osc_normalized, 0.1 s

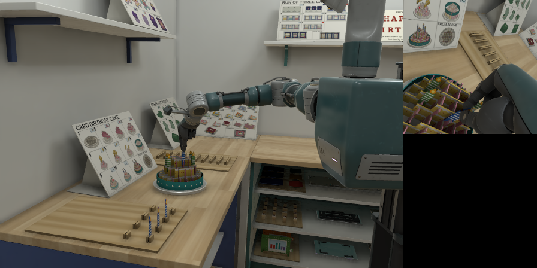R 449 -580 173, 3 -7 -100, 30 -95 8, 0, tips 15 42 125, 16 58 126, 7 44 69, -10 41 61, -22 40 56. Base. Camera 395 751 504, -1 -98 -20, -100 1 2

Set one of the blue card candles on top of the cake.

[0.000, 0.000, 0.000, 0.000, 0.000, 0.000, 1.00, 0.000, -0.009, -0.001, 0.000, 0.009, 0.000, 0.000, 0.000, 0.000, 0.000, 0.000, 0.000, 0.000, 0.000, 0.000, 0.000, 0.000, 0.000]
